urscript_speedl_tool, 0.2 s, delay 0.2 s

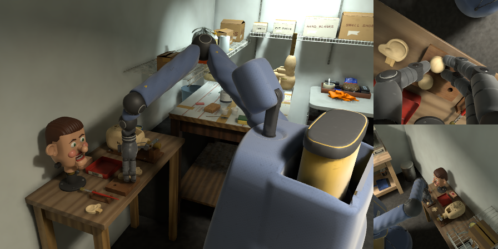R -227 768 1151, 0 100 0, 8 0 -100, 22, tips 0 -22 177, 15 22 178, -15 21 178. Base. Camera 813, 1 41 91, 100 -3 0

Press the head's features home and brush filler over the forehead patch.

speedl(in_tool([-0.002, 0.000, -0.049, 0.00, 0.00, 0.00]), a=5)
rq_move(244)
set_thumb([0.000, 0.000, 0.000])
set_index([0.000, 0.000, 0.000])
set_middle([0.000, 0.000, 0.000])
set_base([0.000, 0.000, 0.00])
